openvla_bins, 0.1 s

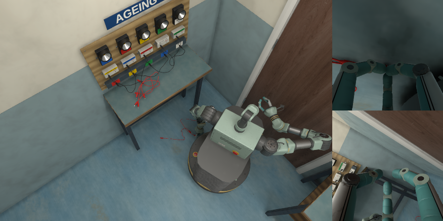R 759 -85 1798, -32 -84 43, 3 45 89, 22, tips 0 -19 146, 16 9 146, -16 9 146. L 330 246 2405, -3 54 84, 100 1 3, 3, tips 0 4 133, 10 -6 133, -11 -6 133. Base. Camera 2298, -3 -45 -89

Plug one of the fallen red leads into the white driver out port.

128 128 128 128 128 128 39 128 128 128 128 128 128 128 128 128 128 128 128 128 128 128 3 128 133 128 131 126 128 126 127 128 128 128 128
